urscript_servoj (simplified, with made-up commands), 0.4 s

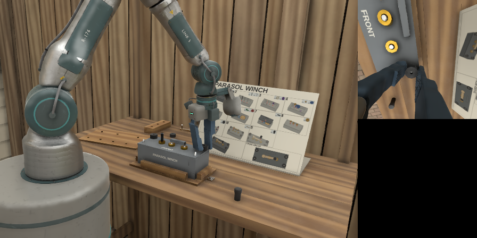R joints 22 22 120 2 33 77, 474 -178 96, 9 -2 -100, 98 -19 9, 26. Torso joints 169. Base. Camera -322 -802 465, 70 66 -27, 70 -72 4
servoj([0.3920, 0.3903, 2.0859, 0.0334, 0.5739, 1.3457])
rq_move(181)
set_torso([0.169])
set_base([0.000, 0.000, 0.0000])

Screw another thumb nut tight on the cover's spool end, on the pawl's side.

servoj([0.3767, 0.3936, 2.0816, -0.1009, 0.5970, 2.3802])
rq_move(195)
set_base([0.000, 0.000, -0.0001])
